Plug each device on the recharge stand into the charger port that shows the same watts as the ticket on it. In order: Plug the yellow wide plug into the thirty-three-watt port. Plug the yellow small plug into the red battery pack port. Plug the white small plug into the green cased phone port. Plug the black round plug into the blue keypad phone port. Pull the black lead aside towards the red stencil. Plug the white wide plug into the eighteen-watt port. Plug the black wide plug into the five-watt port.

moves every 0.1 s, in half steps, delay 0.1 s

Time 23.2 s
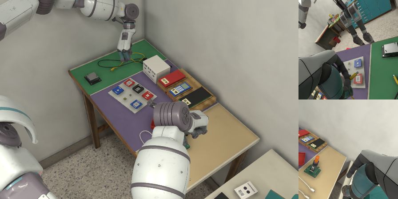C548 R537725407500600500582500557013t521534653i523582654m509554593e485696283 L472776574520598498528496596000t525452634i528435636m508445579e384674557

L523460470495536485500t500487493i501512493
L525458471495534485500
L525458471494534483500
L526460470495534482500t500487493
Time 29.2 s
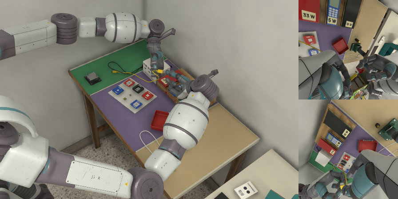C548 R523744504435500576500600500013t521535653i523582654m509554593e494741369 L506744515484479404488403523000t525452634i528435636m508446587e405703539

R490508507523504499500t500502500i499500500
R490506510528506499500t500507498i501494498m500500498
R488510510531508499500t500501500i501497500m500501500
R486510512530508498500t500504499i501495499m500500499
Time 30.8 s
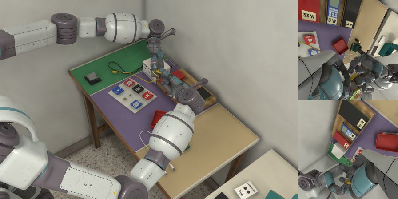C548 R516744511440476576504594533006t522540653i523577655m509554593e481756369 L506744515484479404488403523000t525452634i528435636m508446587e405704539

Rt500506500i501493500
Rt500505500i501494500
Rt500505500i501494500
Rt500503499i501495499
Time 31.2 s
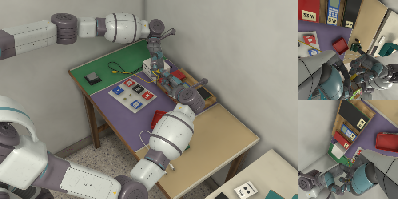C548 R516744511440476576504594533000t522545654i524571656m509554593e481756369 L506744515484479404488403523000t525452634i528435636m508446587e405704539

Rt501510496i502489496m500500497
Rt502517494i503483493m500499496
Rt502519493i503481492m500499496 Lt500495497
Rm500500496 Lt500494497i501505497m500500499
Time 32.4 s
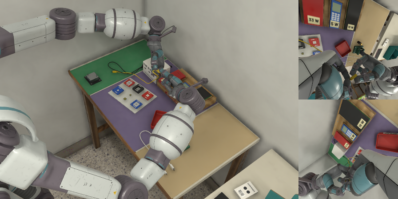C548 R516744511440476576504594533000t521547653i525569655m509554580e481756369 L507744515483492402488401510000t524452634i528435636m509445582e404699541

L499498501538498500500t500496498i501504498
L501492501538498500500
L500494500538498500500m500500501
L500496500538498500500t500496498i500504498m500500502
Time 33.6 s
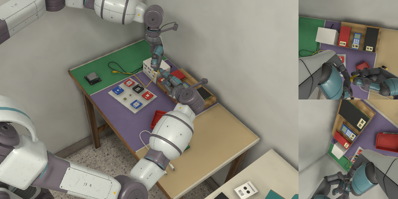C548 R516744511440476576504594533000t521547653i525569655m509555579e481756369 L507745516489567426489426434000t524453634i528434636m509446585e397667550

L500496497537494496500
L498496496537494496500
L497496497537494496500
L500498497537494496500
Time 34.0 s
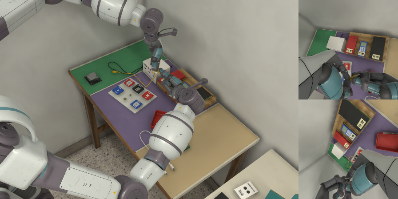C548 R516744511440476576504594533000t521547653i525569655m509556579e481756369 L507745516495586449491449415000t524452633i528434636m509446585e398656548

L500498497535496495500
L498498496537498493500
L498498496537500493500e521460478
L498498496537502493500
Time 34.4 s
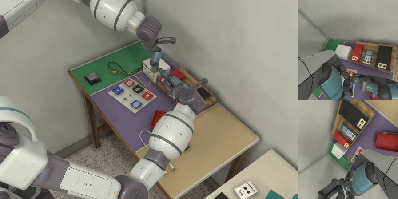C548 R516744511440476576504594533000t521547653i525569655m509556579e481756369 L507745517500596473491473404000t524452633i527434636m509446585e403648544

L500498497535502492500
L498498496535502492500
Rt505519493 L497500497535502492500
L497502497535500492500
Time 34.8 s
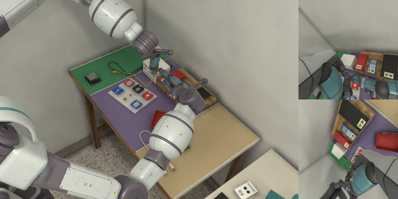C548 R516744511440476576504594533000t522547653i525569655m509556579e481756369 L507745517505600498488499401000t524452633i528434636m509446585e408643539

L498500496535500492500
L498500496534500493500
L500500497523502497500
hold
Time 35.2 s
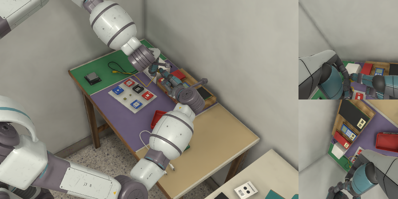C548 R516744511440476576504594533000t522547653i525569655m509556579e481756369 L507744517510598519489520403000t524452633i528434636m509446585e414641534

hold
L497500503500498500500
hold
hold
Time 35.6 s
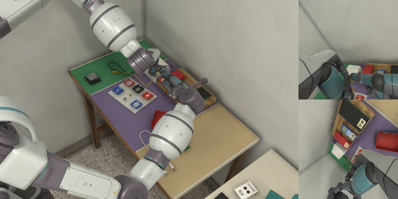C548 R516744512440476576504594533000t522547653i525569655m509556579e481756369 L507744518511597521489523403000t524452633i528434636m509446585e415640532

hold
Lt500494498i501506496m500500501
Lt501490496i502510494m500500499
Lt502487494i503513492m500499497
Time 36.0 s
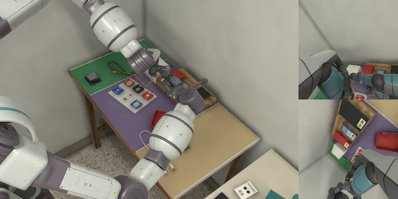C548 R516744511440476576504594533000t522547653i525569655m509556579e481756369 L507744517510597522489523403000t524451633i528434636m509446585e415640532

R501500499 Lm500500496
Lm500500497
Rt504515495i502485495 Lm500499497
Rt502506498i501494498
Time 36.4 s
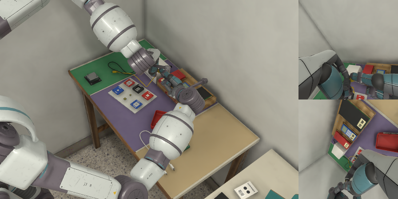C548 R516744511440476576504594533000t522547653i525569655m509556579e481756369 L507744517510597522489523403000t525451633i528435636m509445580e415640532

Rt500499500i500500499
Ri500500499 Lm500500499
Rt500499500i500500499
Rt500499500i500499500 Lt501489494i502512492
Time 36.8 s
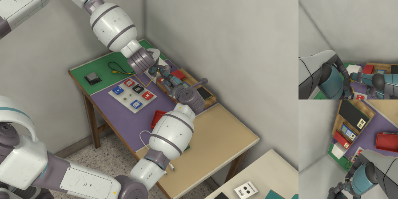C548 R516744511440476576504594533000t522545653i525572655m509556579e481756369 L507744517510597521489522403000t525451633i528435636m509444579e415640532

Rt500497500i500501500 Lt501493497i502508495
Rt500494500i499506500m500500502 Lt500495498i500506496
Rt500491500i498511499m500501505 Lt498494497
Ri498511499m500499505
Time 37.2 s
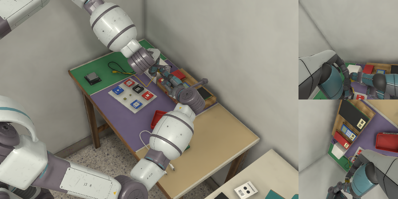C548 R516744511440476576504594533005t522541653i524576655m509556580e481756369 L507744517510597521489522403000t525451633i529435636m509444579e415640532

Ri499505500m500498509
Ri500500501m500499507
Rm500502504
Ri500498500m500500503
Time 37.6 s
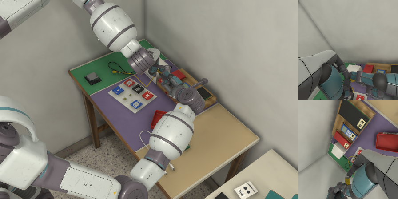C548 R516744511440476576504594533013t522535653i523583655m509555589e481756369 L507744517510597521489522403000t525451633i529435636m509444579e415641532

Rm500500502
hold
Rm500500502
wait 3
R499500501
hold
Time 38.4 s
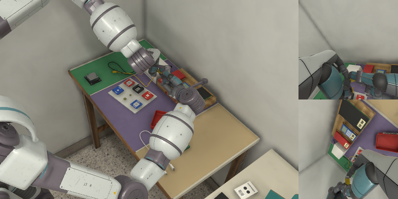C548 R516744511440476576504594533013t522535653i523582655m509555593e481756369 L507744517510597521489522403000t525451633i529435636m509444579e415641532

hold
hold
R514506483
R523514467499500501500
R513528460493504507500
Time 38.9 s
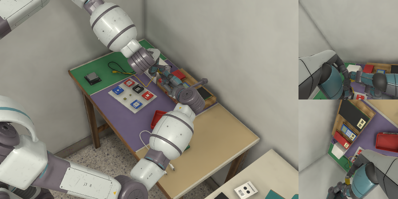C548 R517745509440476576504594533013t522535653i523582655m509555593e482756366 L507744518510597521489522403000t525451633i529435636m509444579e415641532

R489538468485508513500 L500500503
R463546481479512519500 L491500519497496500500
R446546493475516521500 L476498540494490500500
R436550500474516522500 L462498563489482500500
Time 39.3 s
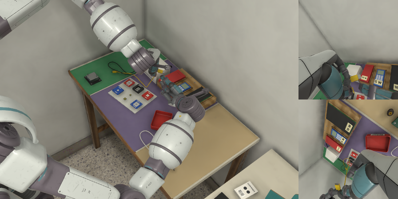C548 R516752504446478582497597524013t522535653i523582655m509555593e480758360 L506745519510597521490522403000t525451633i529435636m509444579e414641533

R435548502474514522500e474522478 L456500579484476502500e446500543
R436550500472514523500 L454506583482470502500e445506544
R438550502472514523500 L455516579480468501500e447516541
R441550499474514522500 L462536566482468499500
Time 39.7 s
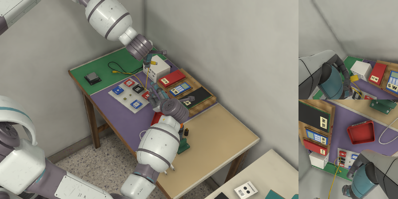C548 R503763504459488591482598506013t522535653i523582655m509555593e474762355 L497745533507599512506511401000t525451633i529434636m509444579e404641542

R441546502475514523500 L472552553482470499500
R439548500475514523500 L477572539480470498500
R445544503475514521500 L484576532482470496500t501493496i501508495
R458532501481510515500 L488576524483470495500t501492495i501509494
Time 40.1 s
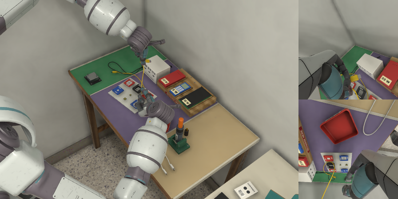C548 R489775504472501596464593489013t522535653i523582655m509555593e469766352 L490758545507600497531495405000t525451633i528435636m509444579e396653549

R470524499486506512500 L489580517483468492500t501491495i501510494
R487512499 L489584514483468492500t501489494i502511493
L492586514483470492500t502488493i503512492e496558507
R500500500 L495590514484470491500i502513492
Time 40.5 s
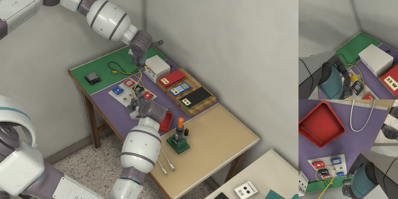C548 R484779505477507597457589483013t522535653i523582655m509555593e468767352 L488772548513598488549483415000t525451633i528435636m509444579e395663551

L495594514486470489500t501488493
R500498500500500500500 L498590517486472489500
L502580518488476489500
R500500500 L512558519494486495500
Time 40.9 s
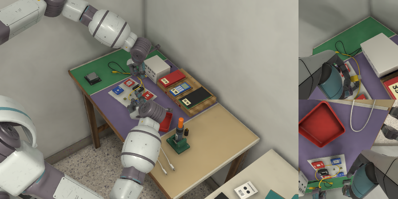C548 R484779505476507597457589483013t522535653i523582655m509555593e468767352 L488792551523595481565470430000t525451633i529435636m509444579e394677552

L519534515
L517512508500500497500
L506504503t501489494i501511493
Lt500493496i500508495
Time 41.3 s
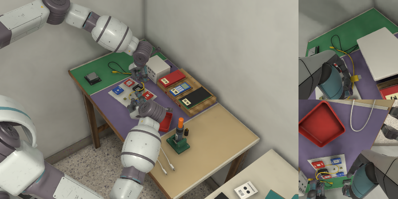C548 R484779505476507597457589483013t522535653i523582655m509555593e468767352 L491800554527594479568466435000t525451633i529435636m509444579e396684550

Lt500494497i500506496
hold
hold
hold
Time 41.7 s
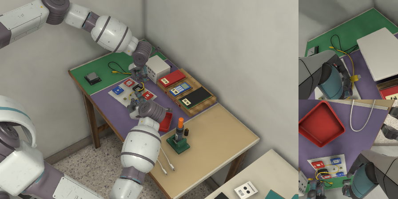C548 R484779505476507597457589483013t522535653i523582655m509555593e468767352 L490800555527594479568466435000t524451633i528435636m509444579e396684550

hold
hold
R513498501494500503500 L501500501506500503500
R528496499489500509500 L506500503513500504500
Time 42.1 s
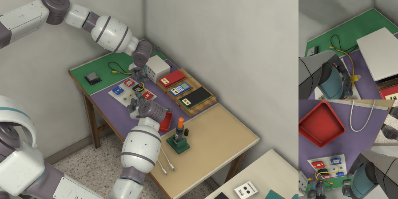C548 R484779504476507597457589483013t522535653i523582655m509555593e468767352 L490800555527594480568467435000t524451633i528435636m509444579e396684550

R548492499482502516500 L509500503518502504500
R561494497476502519500 L509502503518502504500
R568490498474500519500 L507502504518502504500
R568490498472500521500 L506500505518500504500
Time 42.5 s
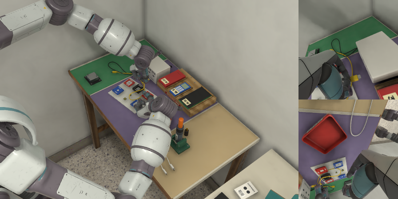C548 R495778504476518595447580472013t522535653i523582655m509555593e475762357 L492801556524597491568477430000t524451633i528435636m509444579e400683547

R566492500474502522500e540462554 L506502503518500504500
R562492498476502519500e533464553 L506500503518502504500
R548494499482500513500 L506502503520502505500
R534494499486500509500 L507500504521502504500
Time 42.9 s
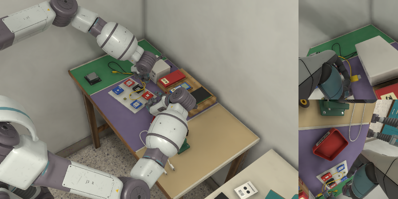C548 R508777503473531591436565459013t522535653i523582655m509555593e483754368 L493801557521598504568488427000t524451633i528435636m509444579e406683544

R514500500 L507504501518502504500
L506502503518502504500
L510498507516502501500e515516487
L512498508511500503500e508522491
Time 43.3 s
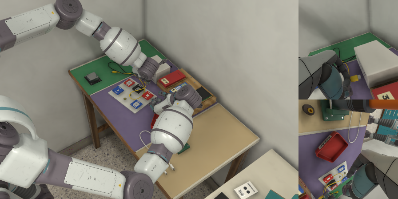C548 R511777503472534590434561456013t522535653i523582655m509555593e486751372 L494801559519597517567500425000t524451633i528435636m509444579e411683540

Le504518496
L504502501
R501498501 L501500501501500499500
hold
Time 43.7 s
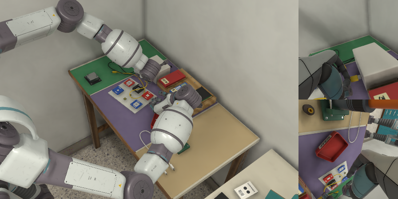C548 R511777503472534590434561457013t522535653i523582655m509555593e486751372 L496801560518596520567503426000t524451633i528435636m509444579e412686538

hold
hold
hold
hold
L501498499500498500500
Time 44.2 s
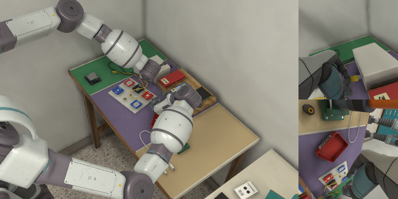C548 R511777503472534590434561456013t522535653i523582655m509555593e486751372 L496801560518596521567503426000t524451633i528435636m509444579e412686538

L503498500499494499500
L504498501
L506500503
L509500505
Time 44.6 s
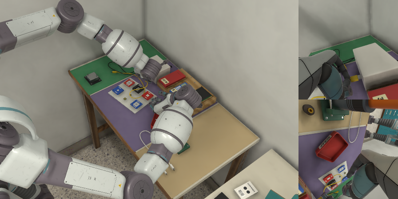C548 R511777503472534590434561456013t522535653i523582655m509555593e486751372 L496801560518596521569502427000t524451633i528435636m509444579e412687538

L507500504
L504500504
L504498504t501493496i502508495
Lt501492496i502509495
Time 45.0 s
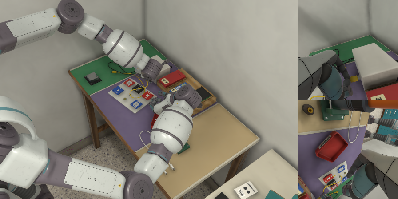C548 R511777503472534590434561456013t522535653i523582655m509555593e486751372 L497801560518596521569502427000t524451633i528435636m509444579e413687537

Lt501490495i502510494
Lt501489494i502511493
Lt501488494i502512493
L501498501t501488493i501513492
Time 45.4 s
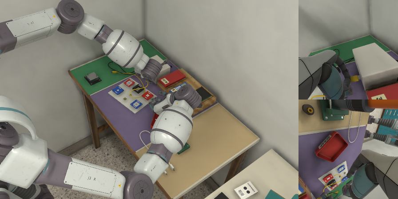C548 R511777503472534590434561456013t522535653i523582655m509555593e486751372 L496801560518596521569502428000t526451633i530435636m509444579e413687538

L493498496
L490502493
L493502496t501490494i502511493
Lt501493496i501508495
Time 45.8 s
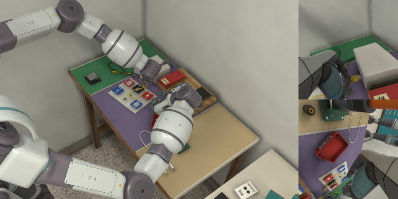C548 R511777503472534590434561456013t522535653i523582655m509555593e486751372 L496801559519596521569502427000t525451633i529435636m509444579e412687538

L499498499t499495497i498506496
hold
hold
hold
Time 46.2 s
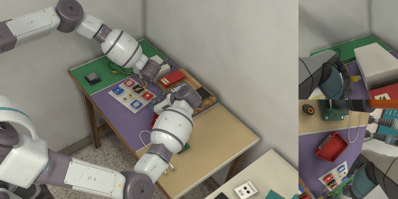C548 R511777503472534590434561456013t522535653i523582655m509555593e486751372 L495801559518596521569502427000t524451633i528435636m509444579e412686539

L503502503509492508500
L507502504517488514500
L513502501514492511500t501493497i502507496
L511498503507496504500t501494497
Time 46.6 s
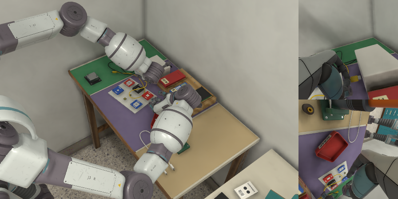C548 R511777503472534590434561456013t522535653i523582655m509555593e486751372 L496801560512595528572511432000t524451633i528435636m509444579e416689534

L507498504i501507496
L504500507
Lt501493497i501508496
Lt501492496i502509495
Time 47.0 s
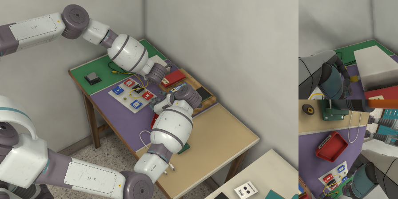C548 R511777503472534590434561456013t522535653i523582655m509555593e486751372 L497801561510595530573513433000t524451633i528435636m509444579e419690532

Lt501490495i502510494
Lt501489494i502511493
Lt502486492i503515490
L507502507t504479487i505521485m500500501
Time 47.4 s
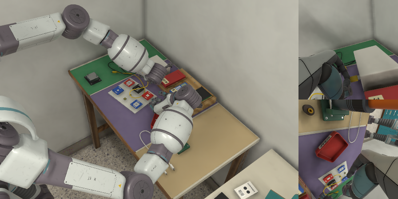C548 R511777503472534590434561457013t522535653i523582655m509555593e486751372 L497801561511595530573513432000t524451633i528435636m509444579e419690532

L510502510t504477485i505523483
L514500511
L517500516m500500499
L519500518
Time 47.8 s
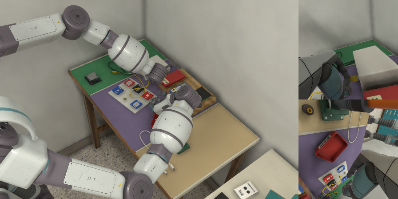C548 R511777503472534590434561457013t522535653i523582655m509555593e486751372 L498801561510595530573513432000t524450633i528435636m509444579e420691531

L520502516t504477485e503516491
L520502519e501522493
L523502522e503520491
L523502522e504514490
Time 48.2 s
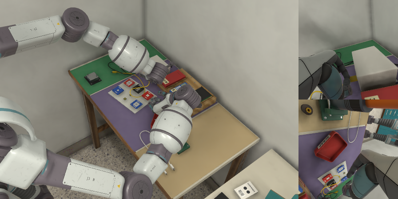C548 R510776503472534590434562457013t522535653i523582655m509555593e486751372 L499800562510595530573513433000t524450633i528434636m509444578e419693530

hold
hold
hold
L516502518
L509502511
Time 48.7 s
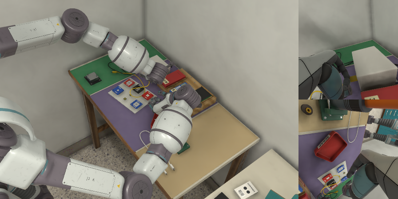C548 R510776503472534590434562457013t522535653i523582655m509555593e486751372 L499800562511595530573513433000t524450633i528434636m509444578e419694530

L502502507
L499502504
L494502500
L494502497
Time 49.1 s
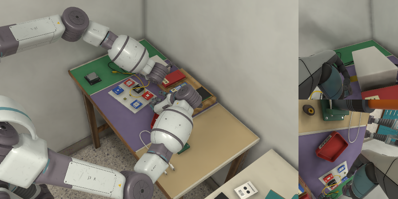C548 R511777503472534590434561457013t522535653i523582655m509555593e486750372 L499800562511595530572513432000t524450633i528435636m509444578e418693532

L494502497
L496502499
hold
hold
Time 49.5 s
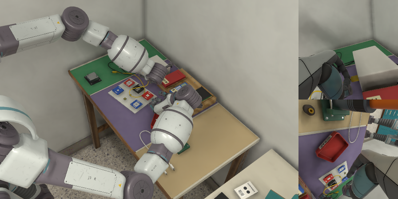C548 R511777503472534590434561456013t522535653i523582655m509555593e486751372 L498801561511595530573513433000t525450633i528435636m509444578e418693532

hold
Lt502485490i503515488m500501503
Lt500500497i500500496m500502509
Lt499510500i498489499m500500510
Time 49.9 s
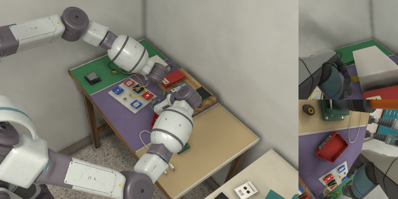C548 R511777503472534590434561456013t522535653i523582655m509555593e486751372 L498801561510595530573513433000t525450633i528435636m509445580e418693532

Lt500511501i498487500m500499509
Lt499511502m500500503
Lt500508501m500500503
Li500499500m500500502
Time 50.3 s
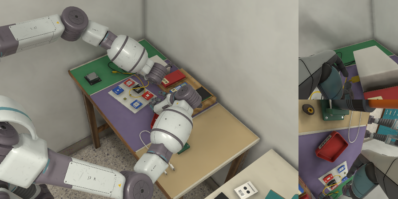C548 R511777503472534590434561456013t522535653i523582655m509555593e486751372 L497801561511595530573513433007t524462633i526422635m509445590e417693532

Lt500499500i500501500m500500502
Li500501500
Lt500497500m500500501
hold
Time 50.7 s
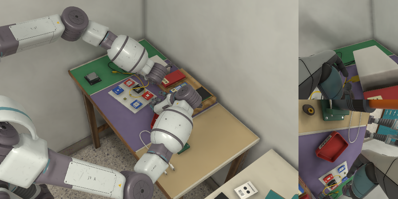C548 R511777503472534590434561456013t522535653i523582655m509555593e486751372 L497801561511595530573513433008t524463634i526422635m509446592e417693532

hold
L496482493
L491466486
L490462488490494502500
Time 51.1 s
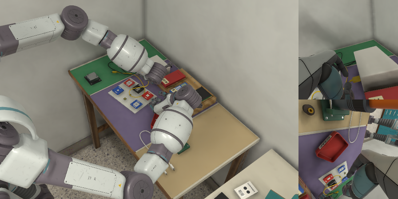C548 R511777503472534590434561456013t522535653i523582655m509555593e486751372 L497797560511595530573513432007t524462634i526422635m509445593e416690534

L490470493477486503500
L490474499470480505500
L489474500468476505500
L487474502468476505500
